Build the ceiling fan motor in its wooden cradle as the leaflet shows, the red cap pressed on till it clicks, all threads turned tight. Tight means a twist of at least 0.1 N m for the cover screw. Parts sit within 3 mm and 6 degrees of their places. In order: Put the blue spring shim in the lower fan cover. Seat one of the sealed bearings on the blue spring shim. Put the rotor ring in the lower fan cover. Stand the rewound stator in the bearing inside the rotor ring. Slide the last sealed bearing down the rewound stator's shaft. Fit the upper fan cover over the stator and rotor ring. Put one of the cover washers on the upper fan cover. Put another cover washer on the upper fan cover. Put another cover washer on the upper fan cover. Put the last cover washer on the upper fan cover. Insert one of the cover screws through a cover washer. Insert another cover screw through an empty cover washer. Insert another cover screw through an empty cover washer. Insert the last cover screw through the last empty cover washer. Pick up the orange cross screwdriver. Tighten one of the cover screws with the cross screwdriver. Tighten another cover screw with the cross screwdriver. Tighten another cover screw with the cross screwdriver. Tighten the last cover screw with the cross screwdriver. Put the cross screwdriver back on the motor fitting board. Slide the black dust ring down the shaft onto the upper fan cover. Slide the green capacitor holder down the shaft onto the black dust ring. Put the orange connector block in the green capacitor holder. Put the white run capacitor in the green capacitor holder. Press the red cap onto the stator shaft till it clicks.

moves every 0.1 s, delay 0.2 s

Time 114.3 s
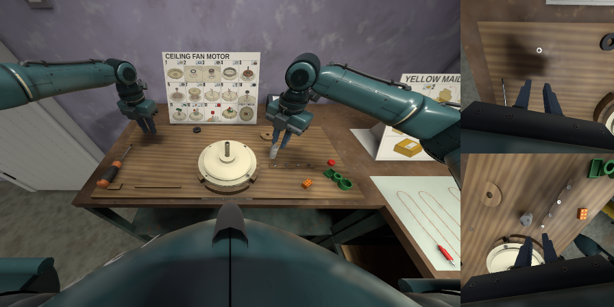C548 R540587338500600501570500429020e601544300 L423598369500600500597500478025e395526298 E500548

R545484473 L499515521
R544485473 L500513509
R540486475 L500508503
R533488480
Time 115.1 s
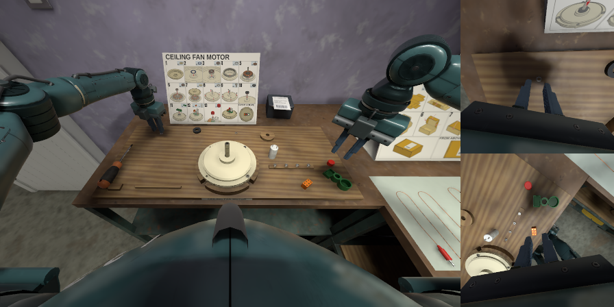C548 R572576318500600500570500429020e626539270 L423607381500600501597500474025e409536308 E500548

hold
hold
hold
L501506500499501500500
L502513501
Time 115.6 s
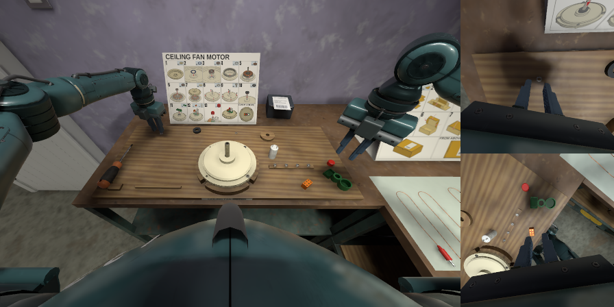C548 R573575317500600500570500429020e627539268 L423607381500600501597500474025e409536308 E500548

L502515501
L501511500500500501500
L500506500
hold
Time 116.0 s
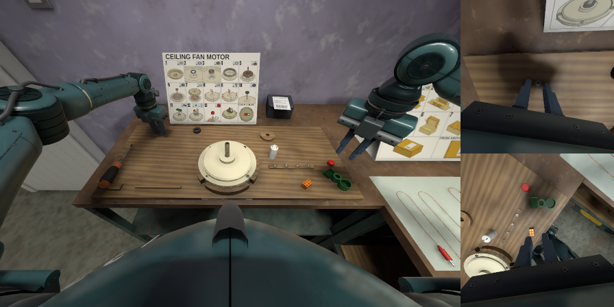C548 R573575318500600500570500429020e627539268 L424611381500600500596500474025e411539309 E500548

hold
hold
L500501500500500500475
hold
hold
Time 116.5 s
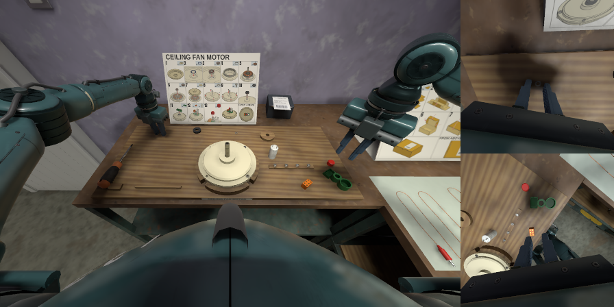C548 R573575318500600500570500429020e627539269 L424612381500600500596500474024e412540309 E500548

hold
hold
L499501500
hold
hold
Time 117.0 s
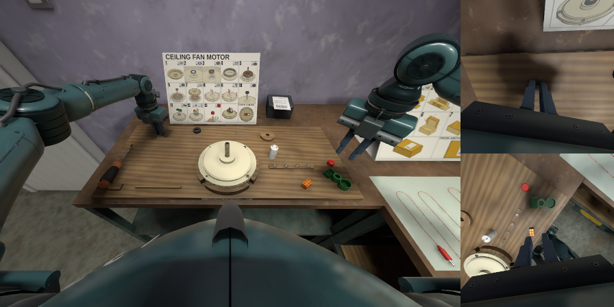C548 R573575318500600500570500429020e627539269 L424612381500600500596500474010e412540309 E500548

hold
L503489496500501500500
L509478491500502500500
L521477479500505500500e481476490
L532485466500508500500e478476487
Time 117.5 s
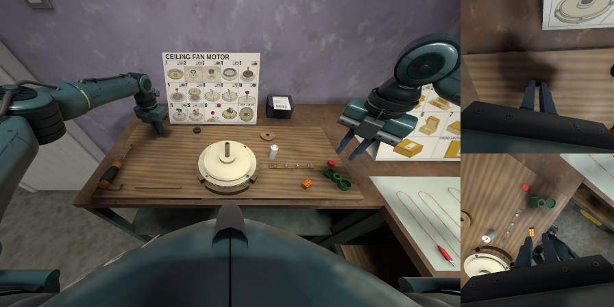C548 R573575317500600500570500429020e627539268 L424609380500600500596500473010e410538308 E500548

L537491460500510500500e480482487
R500500500 L537492459499510499500e485486489
L537492459499510499500e490488492
L538492460499510499500e494489494
